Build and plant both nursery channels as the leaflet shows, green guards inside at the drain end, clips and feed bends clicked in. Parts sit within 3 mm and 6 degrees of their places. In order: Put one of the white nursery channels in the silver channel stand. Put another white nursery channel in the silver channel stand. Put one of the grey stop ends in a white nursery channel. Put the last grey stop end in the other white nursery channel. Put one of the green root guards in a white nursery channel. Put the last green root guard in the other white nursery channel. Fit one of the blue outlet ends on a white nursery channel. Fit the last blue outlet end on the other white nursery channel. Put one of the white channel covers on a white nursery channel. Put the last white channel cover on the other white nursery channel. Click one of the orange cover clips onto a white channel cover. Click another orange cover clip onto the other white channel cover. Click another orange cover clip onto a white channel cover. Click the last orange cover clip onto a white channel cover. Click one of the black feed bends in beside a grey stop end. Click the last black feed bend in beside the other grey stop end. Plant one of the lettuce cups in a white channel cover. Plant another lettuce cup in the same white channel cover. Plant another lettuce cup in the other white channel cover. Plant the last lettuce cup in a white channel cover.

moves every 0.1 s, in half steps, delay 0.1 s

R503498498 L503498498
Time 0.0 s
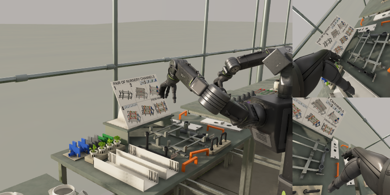C514 R605602693500600500459500591080t513490603i518589604m503590605r489590602l476588586e690545676 L530595624500600500541500409081t513510603i518411604m503410605r489410602l476412586e566573537

B500502502
B499509506
R502500499 B499518513
B498527519
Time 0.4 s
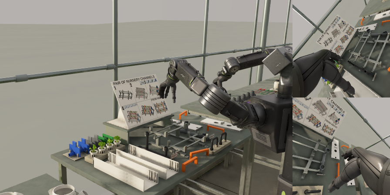C514 R603602692500600500458500591080t513490603i518589604m503590605r489590602l476588586e688545675 L528595622500600500542500409081t513510603i518411604m503410605r489410602l476412586e565573535

L494502495 B497535525
B496542530
B496549535
B495554539
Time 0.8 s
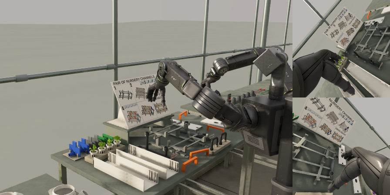C514 R581602679500600500451500587080t513490603i518589604m503590605r489590602l476588586e671545670 L512595603500600500549500413081t513510603i518411604m503410605r489410602l476412586e558573522

B494558542
B494560544
B494561545
B494561545
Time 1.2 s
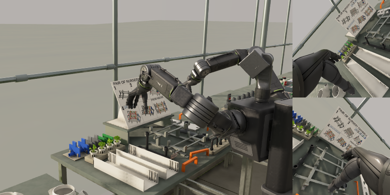C514 R550602654500600500441500581080t513490603i518589604m503590605r489590602l476588586e641545657 L491595571500600500559500419081t513510603i518411604m503410605r489410602l476412586e547573497

B494560543
B494557541
B495552538
B496547534
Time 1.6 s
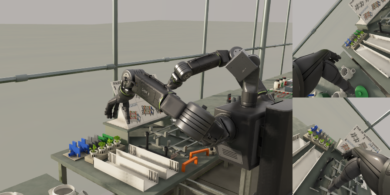C514 R522602626500600500431500573080t513490603i518589604m503590605r489590602l476588586e612545640 L474595536500600500569500427081t513510603i518411604m503410605r489410602l476412586e538573469

B497541530
B497533524
B498525518
B499516512
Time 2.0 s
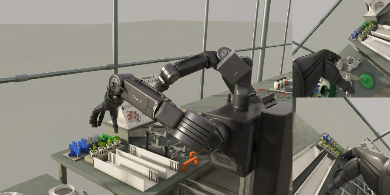C514 R506602606500600500426500567080t513490603i518589604m503590605r489590602l476588586e593545627 L465596512500600500574500433081t513510603i518411604m503410605r489410602l476412586e535573449

B500507506
hold
hold
Rt500499500i500501500
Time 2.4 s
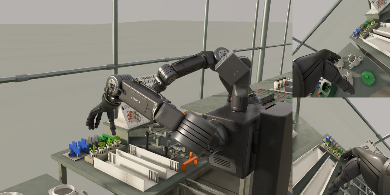C514 R503602603500600500425500566080t513490603i518589604m503590605r489590602l476588586e588545623 L465595508500600500575500434081t513510603i518411604m503410605r489410602l476412586e534573444

Rt500495498i500506497m500503498r500501499
Rt499488493i500514492m500510494r500507496l500503498
Rt500483489i500518488m500513491r500511494l499508494
Rt498485488i500517487m500514490r500517489l498514487
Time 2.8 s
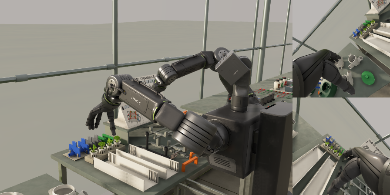C514 R503602602500600500425500566080t512481599i518597601m503596601r489594600l476589585e588545623 L464595508500600500575500434081t513510603i518411604m503410605r489410602l476412586e534573444

Rm500512491r500512492l499512489
Rr500508493l498511489
Rt502498498r500505496
Rr500503497
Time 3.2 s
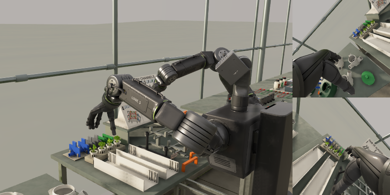C514 R503602603500600500425500566080t511469589i518610590m503610591r489609590l475603573e588545623 L464595508500600500575500434081t513510603i518411604m503410605r489410602l476412586e534573444

R495510495500496500500t502504504i500495504m500496504r500497503l501498502 L498506511
R479532488500490500500t501506504i500497502m500498501 L487520535500504502500
R461554480500476500500t500501501i500499501m500499501r500498501 L472542568503510503500
R447568475500456500500t500503503i500499501m500499501r500498501 L454562600506522507500
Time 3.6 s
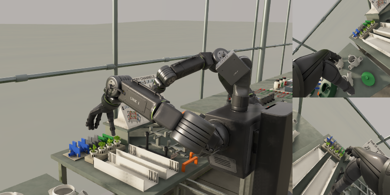C514 R501605602500600500423500563080t513473592i518607592m503608593r489607591l476600576e587546623 L463597511500600500575500434081t513510603i518411604m503410605r489410602l476412586e533573445

R443572473500438500500t500512507i500492504m500495502e455554526 L442578621510530508500
R445570475500428502500t500501501i500498502m500498502e458560534 L439584634510536510500e375566547
R450568476498426502500t500507504i500495503m500497502e459568537 L443582633512536510500e379578555
R452566476498424502500t500494497i500503499m500501500e457578538 L448574620512532510500e400558558
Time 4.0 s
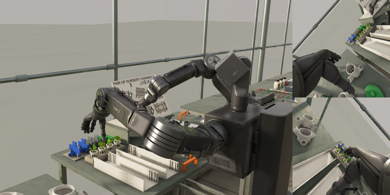C514 R491617597501600501406501533080t513478596i518603595m503605595r489606592l476600576e579555626 L453610531496600504562506422081t513510603i518411604m503410605r489410602l476412586e515579451

R454568477498424502500i500502499m500501500e455588536 L454566602512526508500e429518558
R458570478498424502500e454596534 L460554582510518506500e451482558
R463574481498424502500 L471540566507512505500e464470553
R470578484498424502500 L481526547e474474542
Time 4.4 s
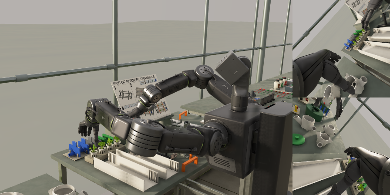C514 R482631593501600500401501484080t513473594i518605594m503606595r489606592l476600576e570572633 L444622550494599510549512414081t513510603i518411604m503410605r489410602l476412586e500582463

R475582489498426502500 L490516531e484484528
R482584492498426502500 L497508515502502502500e491490516
R488586492500430502500 Le495498507
R492588493500436502500
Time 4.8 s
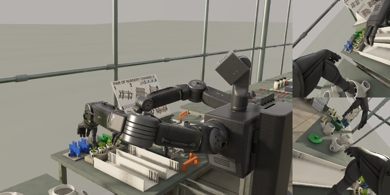C514 R478645591501600500417501444080t513473594i518605594m503606595r489606592l476600576e564592636 L443624554494599512548513413081t513510603i518411604m503410605r489410602l476412586e498580466

R497586495500448502500
R500582498500464500500
R502570500500480500500e493572485
R502552502
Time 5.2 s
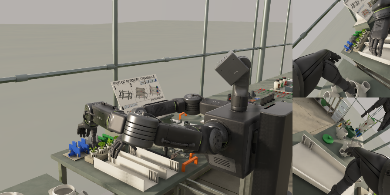C514 R477659590501600500433501425080t513473594i518605594m503606595r489606592l476600576e561607633 L443624554494599512548514413081t513510603i518411604m503410605r489410602l476412586e498580466

R502532500
R502514500500500502500
hold
hold
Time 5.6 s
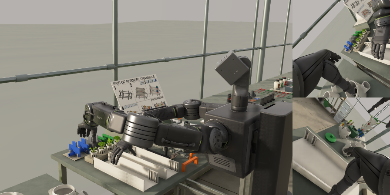C514 R477663590500600500434500425080t513473594i518605594m503606595r489606592l476600576e561611633 L443624554494599512548514413081t513510603i518411604m503410605r489410602l476412586e498580466

hold
R504498501
hold
L506496499
hold
L505496497
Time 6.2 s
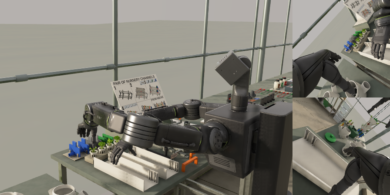C514 R477663590500600500434500425080t513473594i518605594m503606595r489606592l476600576e561611633 L443624553494599512548514413081t513510603i518411604m503410605r489410602l476412586e498580466

hold
hold
hold
R502520500
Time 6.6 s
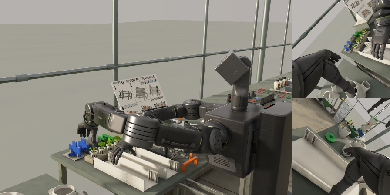C514 R477663590500600500434500425080t513473594i518605594m503606595r489606592l476600576e561611633 L443624553494599512548514413081t513510603i518411604m503410605r489410602l476412586e498580466

R502540500e500540490
R502546500
R504538499
hold
